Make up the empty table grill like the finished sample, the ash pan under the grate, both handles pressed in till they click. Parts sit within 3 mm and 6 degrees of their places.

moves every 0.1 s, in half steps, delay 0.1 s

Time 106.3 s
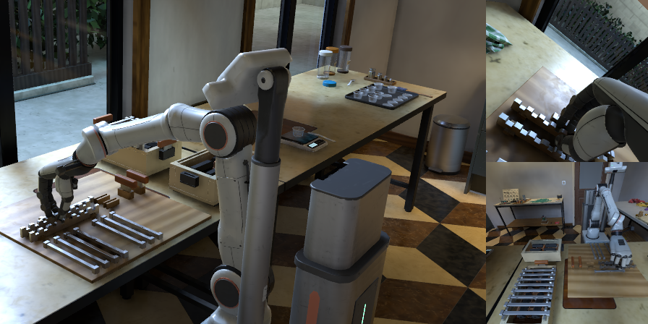C522 R386706642494600505419492558013t522549677i534584678m509584677r486557594l470555585e500612568

hold
Rt500503500i500496500m500498501
Rt500505500i500494500m500496501
Rt500505500i500494500m500495500
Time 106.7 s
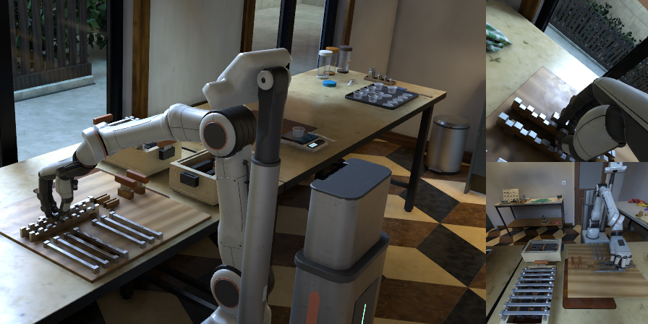C522 R386706642494600505419492558008t522552677i534581679m509582678r486557594l470555585e500612568

Rt500505500i500493500m500494500
Rt499500500i500498500m500494500
Rt501511496i498493497m500495497r500500498l500500499
Rt502523491i497489495m499491494r500500496l501500496
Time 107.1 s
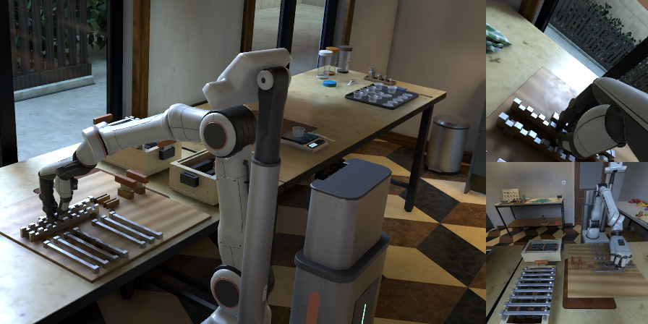C522 R386706642494600505419492558003t522553677i534578679m509578679r486557594l470555585e500611568

Rt503532486i496484493m499487492r500500496l501501496
Rt503530487r500500496l501501496
Rt503529488r500500496l501501496
Rm499486493r500500496
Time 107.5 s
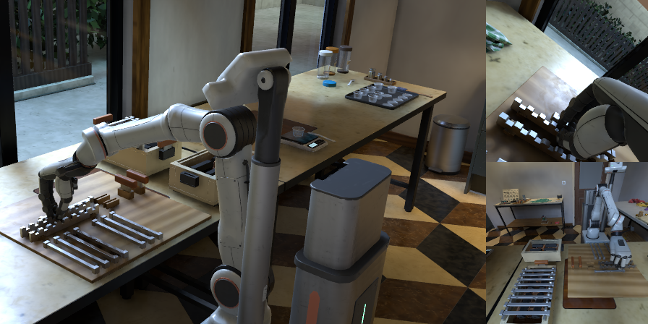C522 R386706642494600505419492558001t522556676i534578678m509578678r486557588l470557579e500612568

Rr500501496l500501497
Rr500501496l500501497
R503494500
R503474500r499501496l500501497
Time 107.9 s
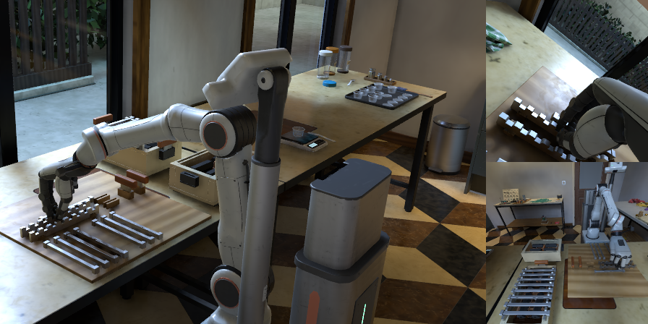C522 R386706642494600505419492558001t522556676i534578678m509578678r486558583l470558575e500611568

R504450501
R516434515
R529434530r500502498l500501499
R547440549
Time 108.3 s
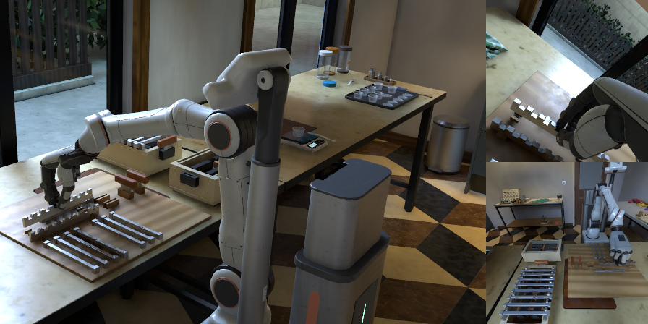C522 R390695646494600505419492558001t522556676i534577678m509578678r486559580l469559573e504611566

R562448563
R572456572
R575464575
R574472577
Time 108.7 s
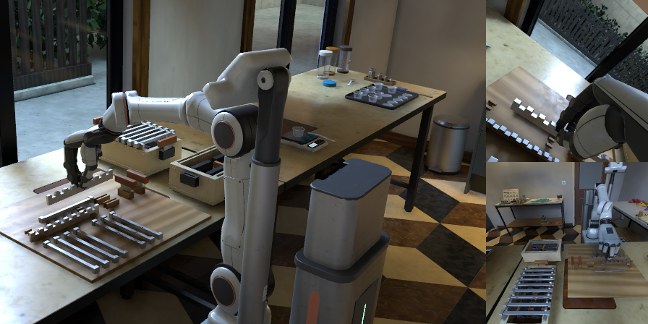C522 R404686660493600505419492558001t522556676i534577678m509578678r486560580l469560573e507611566

R575474578
R575478578
R575480575
R576482576
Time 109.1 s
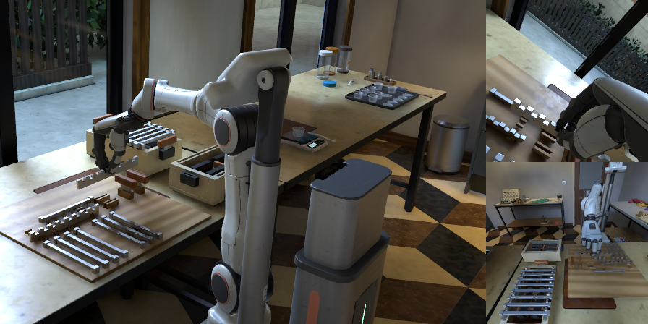C522 R421681677493600505419492558001t522556676i534577678m509578678r486560580l469560573e507611570

R575484575
R576486576
R575486575
R575488578
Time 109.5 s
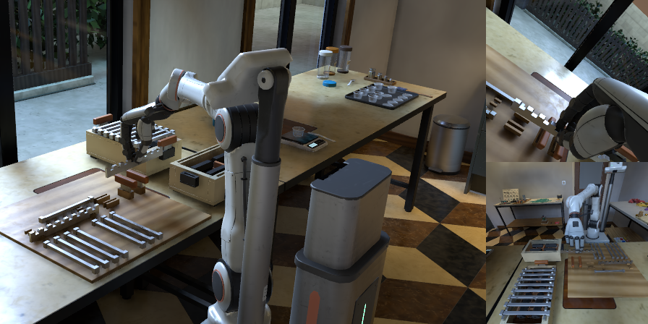C522 R437678694494600505419492558001t522556676i534577678m509578678r486560580l469560573e506613579

R574490577
R576492576
R575492575
R575494575
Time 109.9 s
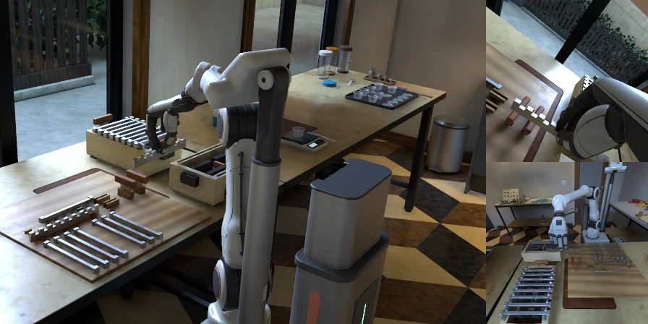C522 R454677711494600505419492558001t522556676i534577678m509578678r486560580l469560573e508617592

R575496575
R576498576
R576500576
R569504570
